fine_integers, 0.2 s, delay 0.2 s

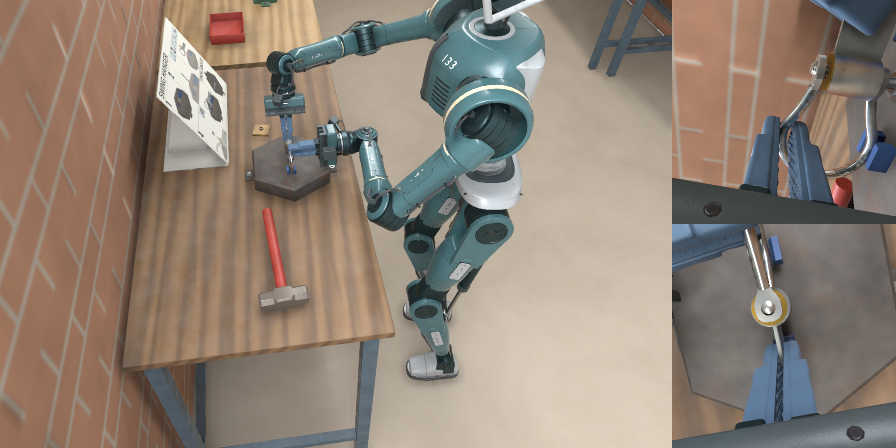R 517 -91 102, -6 33 -94, 98 18 0, 2. L 495 -5 128, 97 24 0, -1 5 -100, 9. Base. Camera 334 1164 1138, 2 -67 -75, -100 -3 0
51726,-9123,10169,-18322,-21968,-3207,234,49462,-544,12786,-12794,10574,-9970,878,0,0,0

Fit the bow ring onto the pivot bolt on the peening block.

51722,-9132,9526,-18325,-21970,-3213,0,49432,-495,12052,-12787,10571,-9976,19,0,0,0
